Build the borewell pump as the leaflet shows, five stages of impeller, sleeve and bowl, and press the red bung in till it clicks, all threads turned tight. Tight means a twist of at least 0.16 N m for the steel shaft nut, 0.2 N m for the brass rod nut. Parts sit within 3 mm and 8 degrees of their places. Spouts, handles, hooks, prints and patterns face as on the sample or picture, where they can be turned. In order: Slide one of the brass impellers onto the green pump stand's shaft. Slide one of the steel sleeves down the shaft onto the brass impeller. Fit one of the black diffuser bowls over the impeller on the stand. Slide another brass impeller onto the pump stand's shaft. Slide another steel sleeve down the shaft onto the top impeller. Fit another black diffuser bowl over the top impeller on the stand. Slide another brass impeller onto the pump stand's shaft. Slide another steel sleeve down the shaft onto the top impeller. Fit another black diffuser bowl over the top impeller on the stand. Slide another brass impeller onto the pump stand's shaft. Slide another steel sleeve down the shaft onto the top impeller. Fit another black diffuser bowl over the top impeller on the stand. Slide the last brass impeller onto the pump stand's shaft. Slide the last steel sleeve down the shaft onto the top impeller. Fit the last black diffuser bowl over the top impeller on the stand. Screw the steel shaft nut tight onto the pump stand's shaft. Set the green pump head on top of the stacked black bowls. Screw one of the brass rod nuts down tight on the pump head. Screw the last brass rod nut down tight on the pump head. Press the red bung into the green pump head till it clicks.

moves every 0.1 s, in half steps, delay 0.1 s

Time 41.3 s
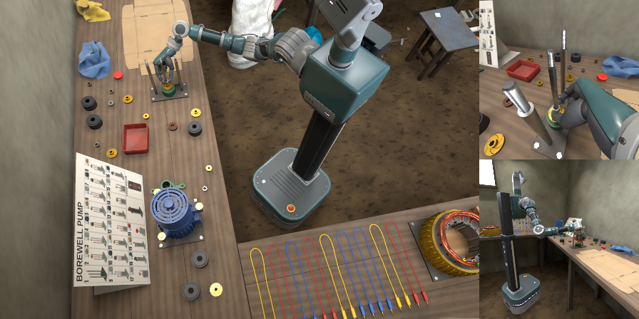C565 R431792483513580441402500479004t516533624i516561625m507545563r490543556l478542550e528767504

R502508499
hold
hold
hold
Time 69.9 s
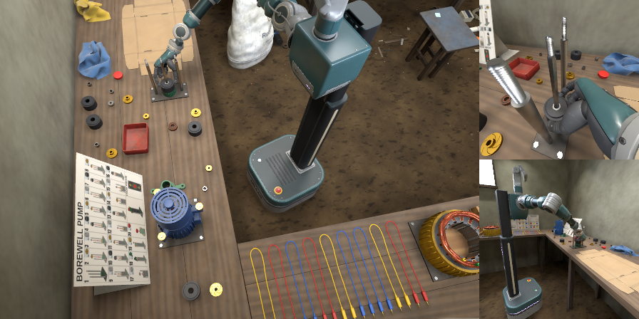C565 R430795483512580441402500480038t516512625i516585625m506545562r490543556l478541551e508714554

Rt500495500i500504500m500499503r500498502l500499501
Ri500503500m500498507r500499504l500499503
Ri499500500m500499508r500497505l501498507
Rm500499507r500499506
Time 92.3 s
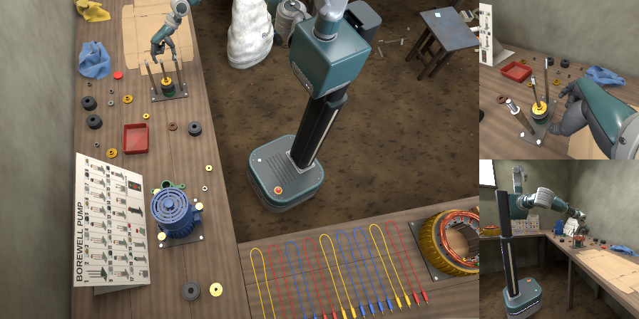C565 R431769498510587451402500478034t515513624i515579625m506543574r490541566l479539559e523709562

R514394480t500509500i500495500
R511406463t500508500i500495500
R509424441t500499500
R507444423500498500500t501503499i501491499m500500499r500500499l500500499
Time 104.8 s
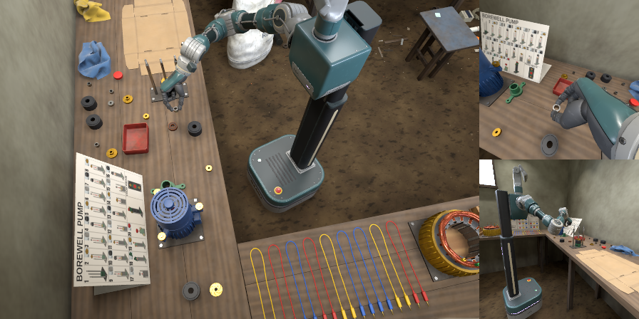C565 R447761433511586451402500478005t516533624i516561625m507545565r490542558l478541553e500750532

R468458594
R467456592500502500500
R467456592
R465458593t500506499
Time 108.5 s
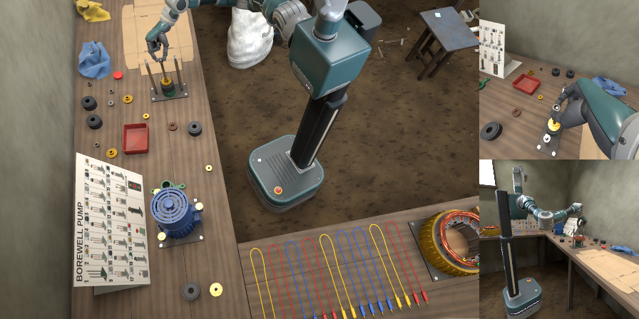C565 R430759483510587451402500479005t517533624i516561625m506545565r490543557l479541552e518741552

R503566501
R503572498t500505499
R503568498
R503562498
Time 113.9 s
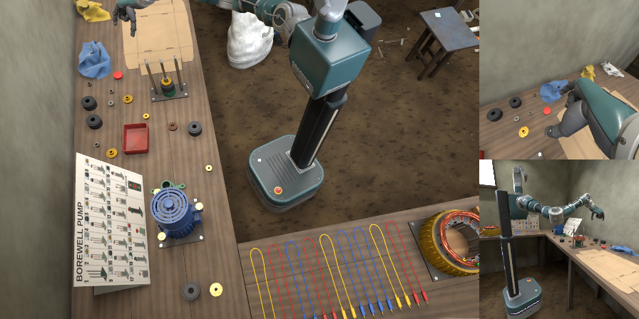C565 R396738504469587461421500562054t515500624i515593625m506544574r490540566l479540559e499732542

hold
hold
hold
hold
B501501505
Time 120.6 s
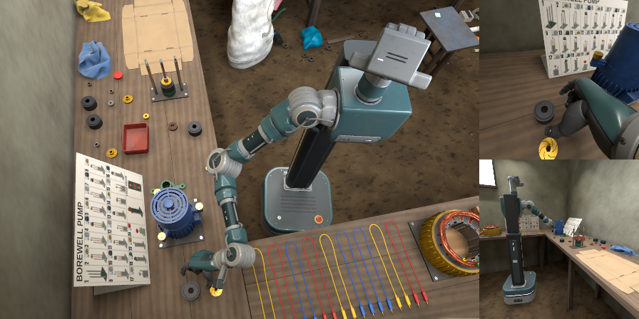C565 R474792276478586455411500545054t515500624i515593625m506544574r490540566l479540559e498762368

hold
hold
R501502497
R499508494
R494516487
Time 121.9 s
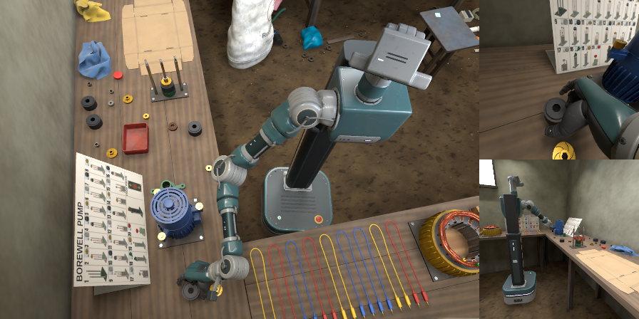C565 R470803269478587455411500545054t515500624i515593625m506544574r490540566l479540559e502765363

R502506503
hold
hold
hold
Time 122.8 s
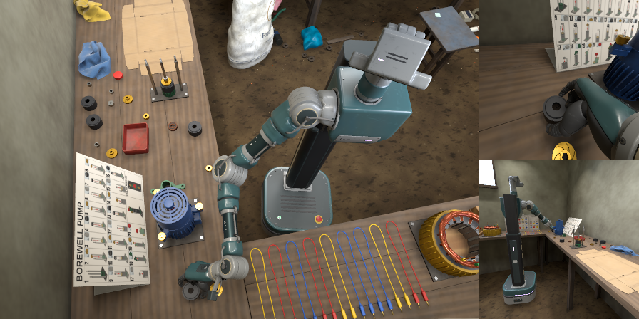C565 R470805269478587455411500545044t515506624i515586625m506544574r490540566l479540559e503765363

Rt500505500i500494500
Rt500504500i500495500
Rt500504500i500495500
Rt500503500i500497500
Rt501510499i501490499m500500498r500500498l500500498
Rt501518498i502482497m500500497r500500497
Rt501520498i502480497m500500497l500500497
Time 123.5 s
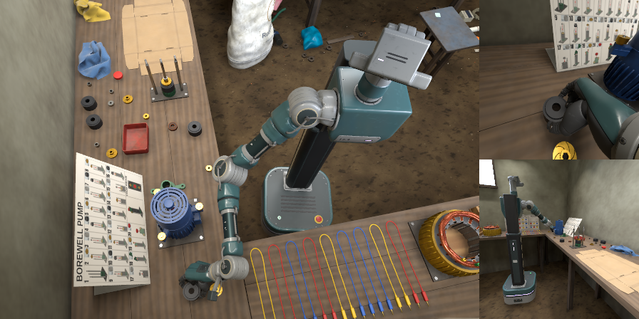C565 R470805269478587455411500545036t515511624i515580625m506544572r490540565l479540558e503765363

Rt501521497i502478496m500500497r500500497
R502494503m500500497r500500497l501501498
R502490503t501522497m500500497r500500497l501501498
R501478502m500500497r500500497l500501498
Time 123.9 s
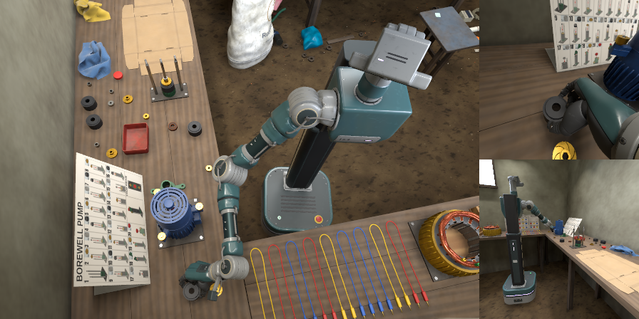C565 R470804269478587455411500545035t515511624i516579625m506544569r490540561l479540555e503765363

R499464503500498500500
R496442505500492500500m500500497r500500497l500500498e475478508
R493426509500486500500e464468517
R488412512500478500500m500500497r500501498l500501498e455460527
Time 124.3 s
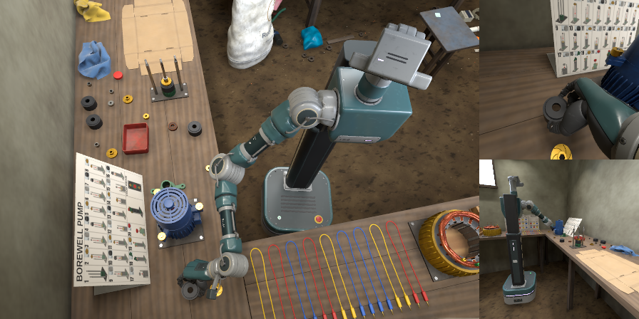C565 R469794270480587454408500540035t515511624i516579625m506544565r491540558l479541553e498761365

R483406515500472500500e452456536
R476402519500466500500e446448546
R474404523500464500500m500501499r499501499l500500499e445440552
R471410525500462500500e448432557
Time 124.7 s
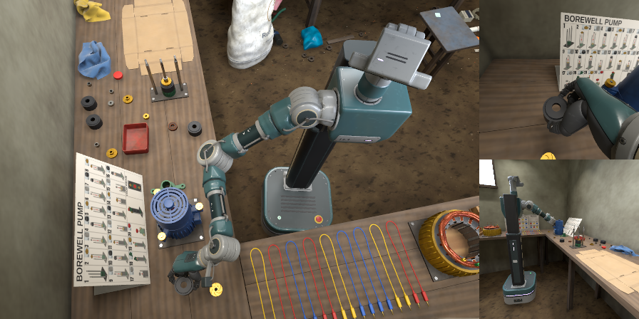C565 R464775273491587451402500519035t515511624i516579625m506544563r490541557l478542552e487751374

R467418527500462500500
R464428529500462500500t502522497r500501499
R460436531499462498500
R459448532499462498500
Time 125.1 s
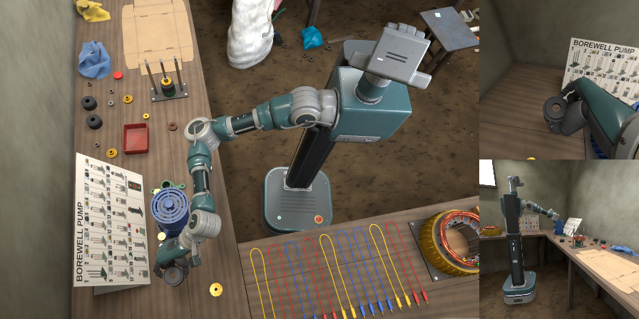C565 R457760279505587450400500491036t515511624i516579625m506545563r490542556l478542551e479736387

R457458533500464500500
R460470531498470501500
R465478528498478501500
R476488522498484501500
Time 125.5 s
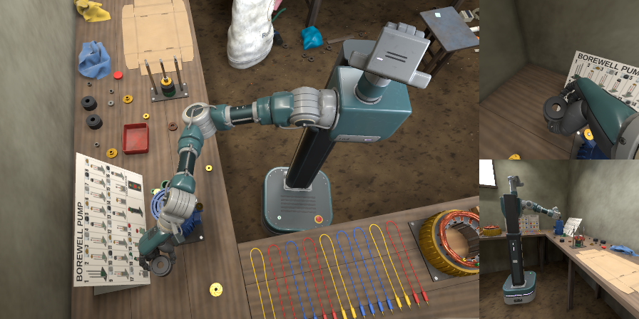C565 R449753285515587452405500470036t515511624i516579625m506545563r490542556l478542551e478735395

R485492514498490501500
R495498508500496500500
R500498504
hold
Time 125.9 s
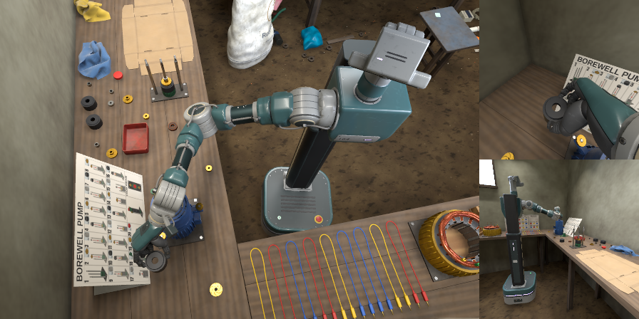C565 R447753286518586453406500465036t515511624i516579625m506545563r490542556l478542551e479737396

hold
R504494502
R504482502e500484500
R501464502e500466500
R501450502e499452498
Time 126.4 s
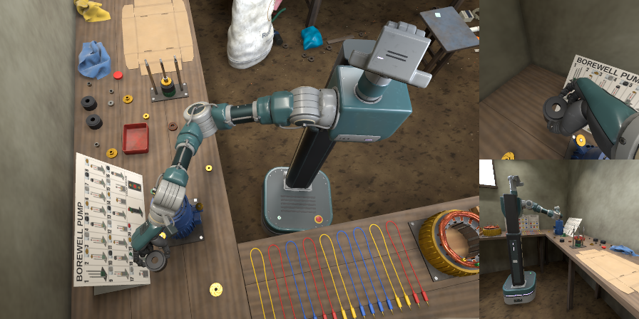C565 R447749286517586453406500465036t515511624i516579625m506545563r490542556l478542551e479733396

R504442502e499450498
R504442502e499450498
R504448502e500452500
R502452503e500452500
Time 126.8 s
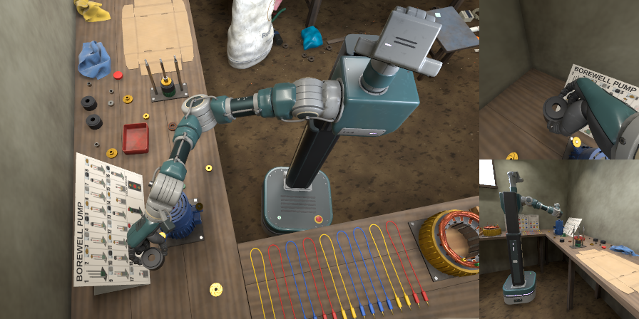C565 R447738286517586453406500465036t515511624i516579625m506545563r490542556l478542551e479723396

R502454503e500454500
R501460502e500458500
R503476501e501470502
hold
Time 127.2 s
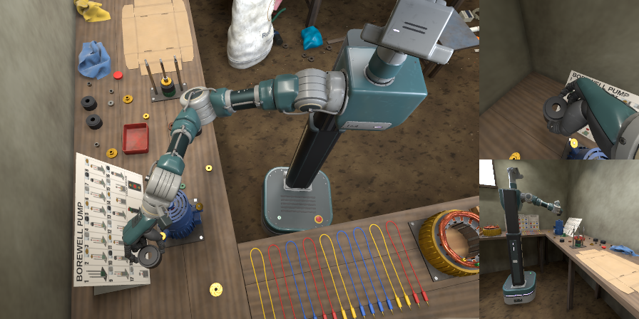C565 R447730286517586453406500465036t515511624i516579625m506545563r490542556l478542551e479714396

hold
hold
hold
hold
B500499496
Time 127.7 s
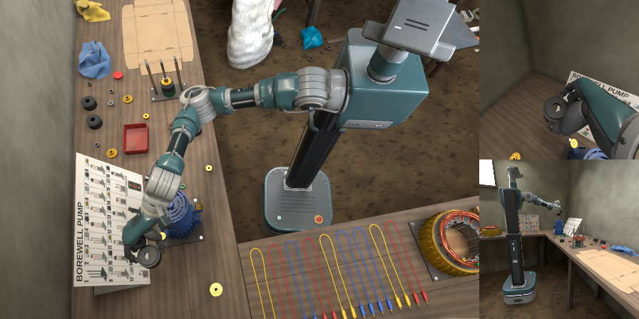C565 R447731286517586453406500465036t515511624i516579625m506545563r490542556l478542551e479714397

B500495486
B501490471
B501485456
B501481443
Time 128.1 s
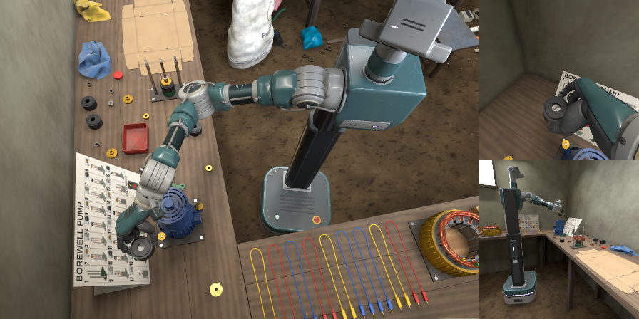C565 R436730297514587452404500472036t515511624i516579625m506545563r490542556l478542551e475714405

B501477434
Rt503522497i501479497 B501475427
B501474424
B501474424
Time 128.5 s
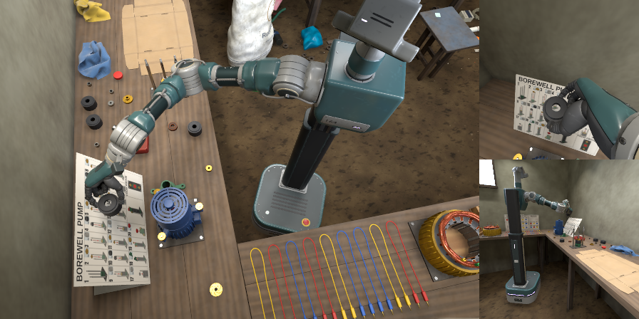C565 R407731334504586450400500492036t516511624i514579625m506545563r490542556l478542551e468714431

B501476428
B501478436
B501482446
Rt500522497 B501486458
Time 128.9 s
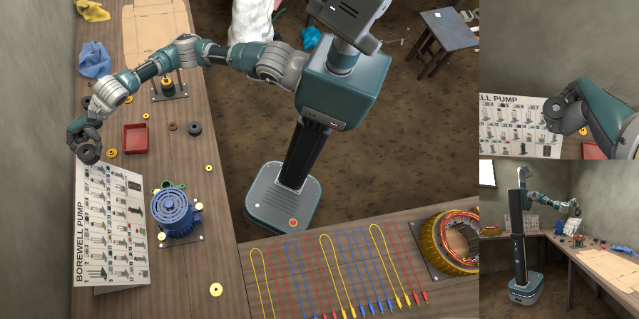C565 R388730372494586450401500511036t517511624i514579625m506545563r490542556l478542551e466714456

R504498500 B500491472
B500496487
B502499491
B507500482
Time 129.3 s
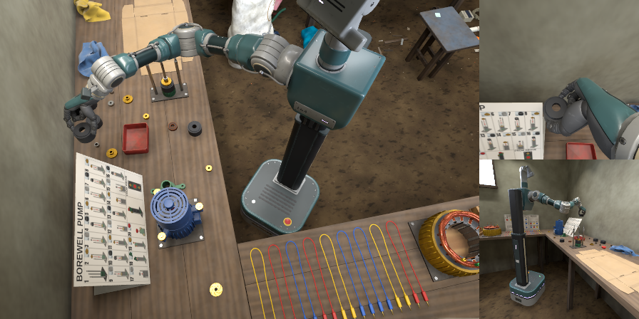C565 R384730384492586450401500517036t516511624i514579625m506545563r490542556l478542551e467714463

B513498465
B518497450
Rt499521497i503479496 B521496438
B524496429
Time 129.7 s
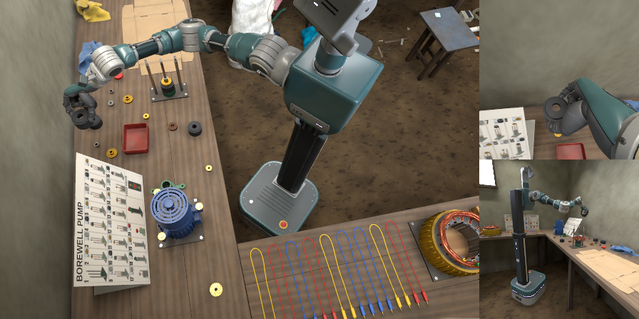C565 R378731403485586452404500529036t516511624i514579625m506545563r490542556l478542551e470714472

B525495424
B526495424
B525495426
B523496432
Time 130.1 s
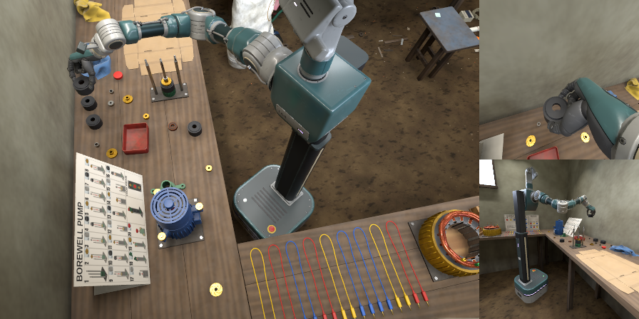C565 R374731439475586456413500549036t514511624i515579625m506545563r490542556l478542551e479714485

B520497440
B516498452
B511498466
B506499482
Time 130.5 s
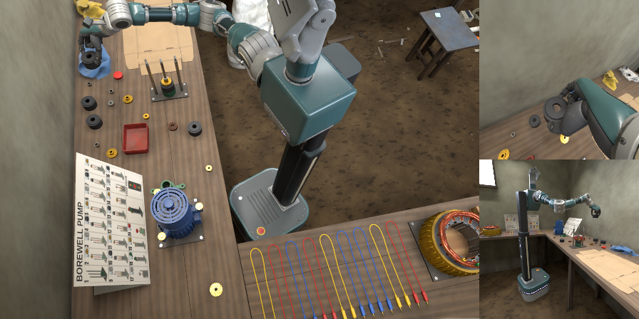C565 R376731463469586460421500562036t514511624i515579625m506545563r490542556l478542551e487714494

hold
hold
hold
hold
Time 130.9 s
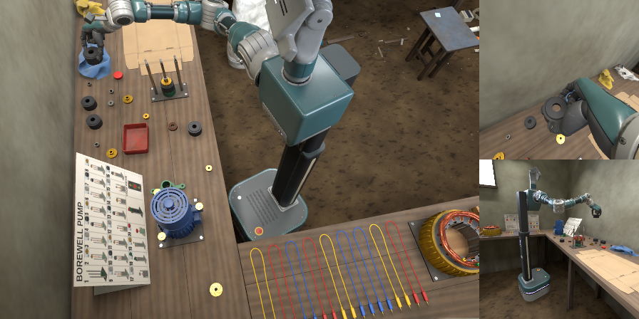C565 R376730464469586461422500562036t514511624i515579625m506545563r490542556l478542551e487714494

hold
R511500503500496500500
R521502508500492500500
R535506519500486500500
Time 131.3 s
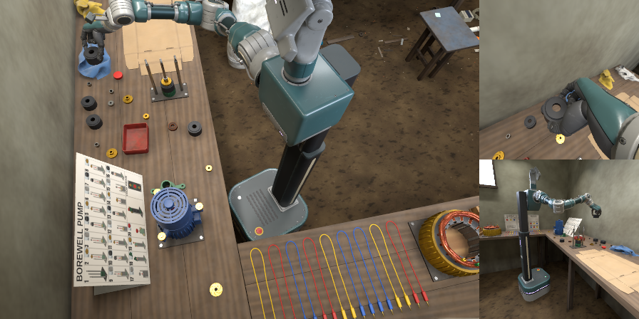C565 R378731465470586460420500560036t514511624i515579625m506545563r490542556l478542551e489716494

R547508528500480500500t502521497
R562514537500474500500
R573516547500468500500
R579516553500464500500
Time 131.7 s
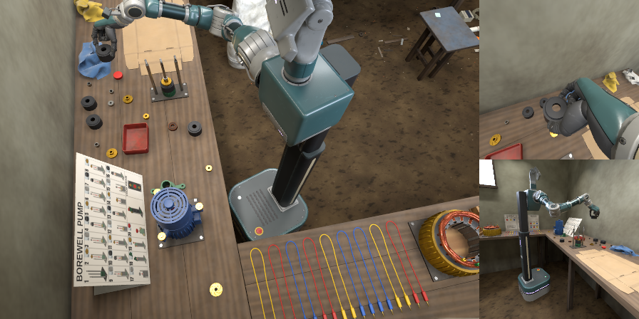C565 R390734472478587455411500545036t515511624i515579625m506545563r490542556l478542551e499726494

R578514556500462500500
R573512556500462500500
R571512555500462500500e534508503
R568514550500462500500e528502504
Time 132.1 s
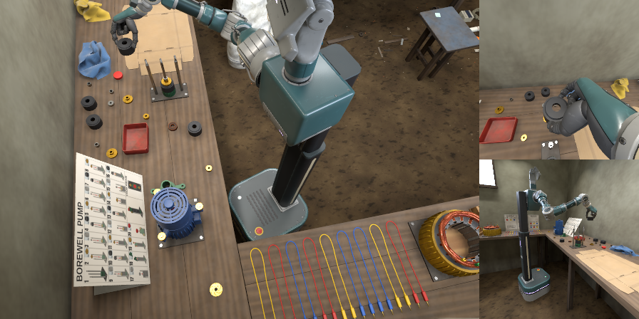C565 R405737484490586451402500520036t515511624i515579625m506545563r490542556l478542551e509730493

R567516546500462500500e521500504
R566520540500462500500e516498504
R564522536502464499500
R557520529502470499500
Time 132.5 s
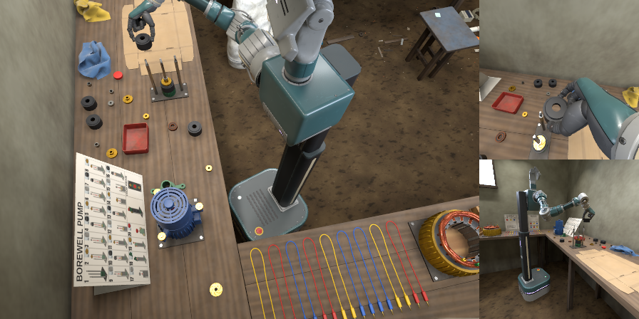C565 R419741493503586450400500494036t515511624i515579625m506545563r490542556l478542551e514730494

R547516521500476500500
R534514514500482500500
R521510508500488500500
R511504503
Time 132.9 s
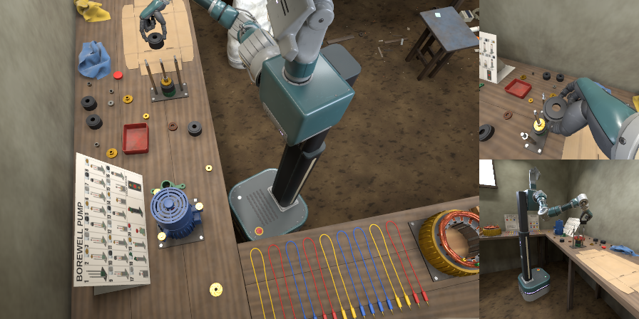C565 R427744497510586450402500480036t515511624i515579625m506545563r490542556l478542551e515731494

R504500500502498499500
hold
hold
hold
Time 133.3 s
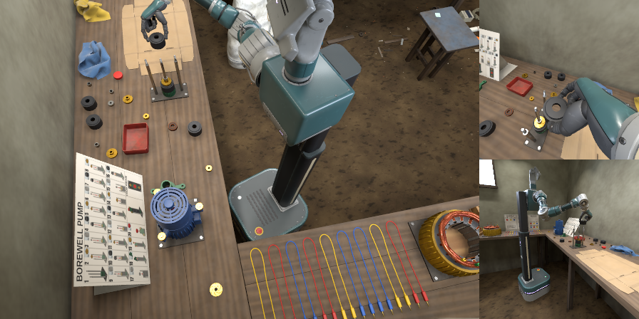C565 R427745497510587451402500479036t515511624i515579625m506545563r490542556l478542551e516730494

hold
hold
R500500496
R499500494
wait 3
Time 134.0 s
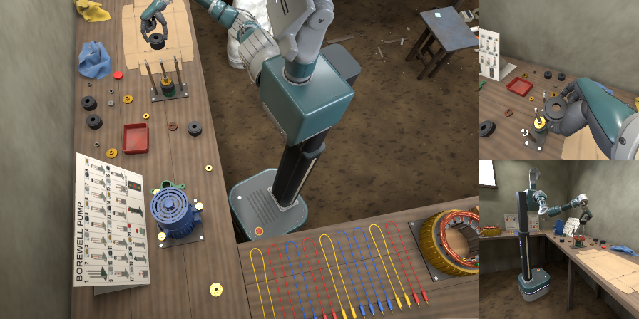C565 R427745497510587451402500479036t515511624i515579625m506545563r490542556l478542551e515730494

R502500492
R505500481
R507502465
R511504452
R512508446
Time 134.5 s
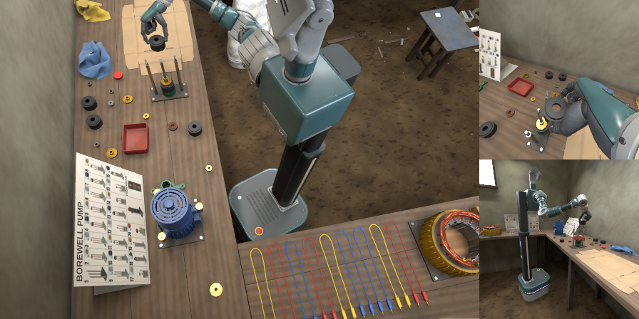C565 R428745492511587451402500479036t515511624i515579625m506545563r490542556l478542551e518733493

R511508449
R509512460
R505514474
R503518486
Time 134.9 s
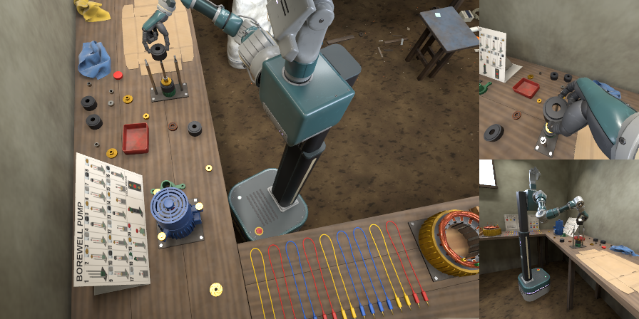C565 R430748483510587451402500479036t515511624i515579625m506545563r490542556l478542551e521737490

R501522495
R501530497
R502538499
R502548499
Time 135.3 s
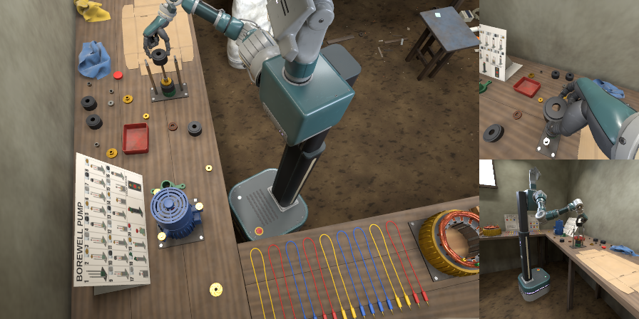C565 R430753482511587451402500479036t515511624i515579625m506545563r490542556l478542551e522739489

R502556499
R501564497
R501568497
R501570497
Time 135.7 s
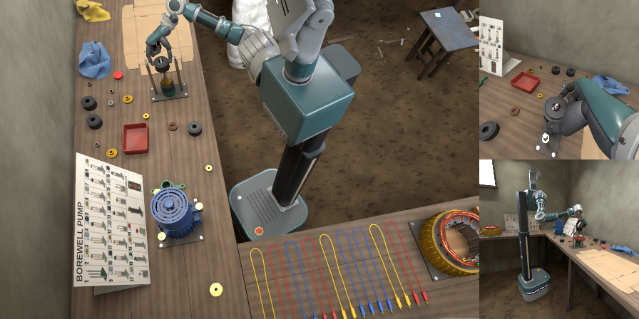C565 R430766482511587451402500479036t515511624i515579625m506545563r490542556l478542551e524743485

R502570499501502502500
R502566499
R502558499
R498542497500500500500
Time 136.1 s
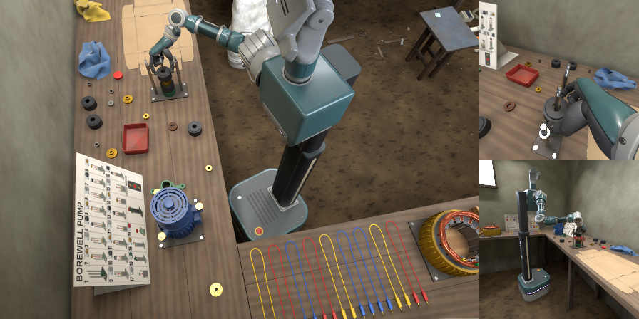C565 R430780482510587451402500480036t515511624i515579625m506545563r490542556l478542551e524747482

R495530496
R499516494
R505506492
R511502496
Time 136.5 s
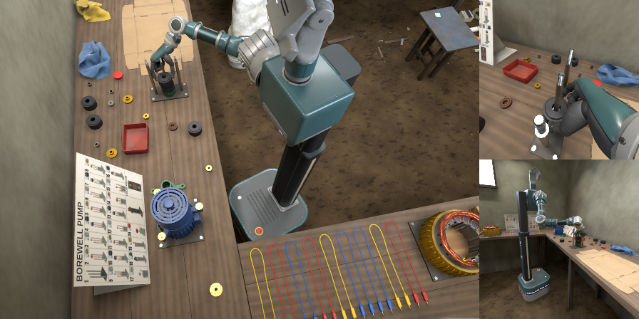C565 R429785482510586451402500480036t515511624i515579625m506545563r490542556l478542551e524748480

R512502500
R508502505
R502502508
R497502507
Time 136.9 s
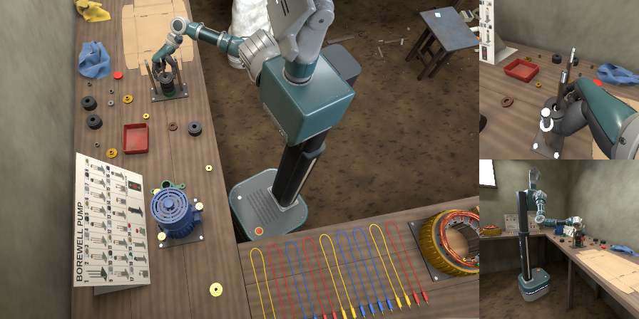C565 R431786482510587451402500480036t515511624i515579625m506545563r490542556l478542551e524748481

R493502504
R492502498
R494500490
R500500488
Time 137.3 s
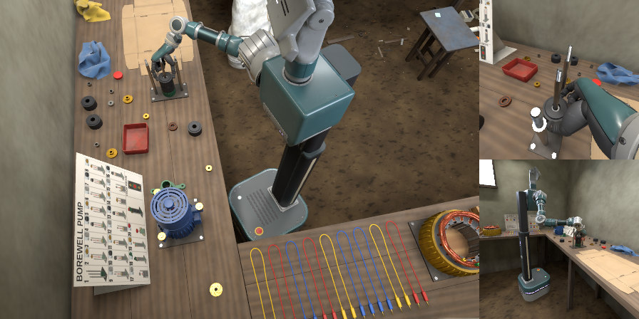C565 R429786483510586451402500480036t516510624i515579625m506545563r490542556l478542551e523748481

R505500490
R508500493
R506500499
R507500503
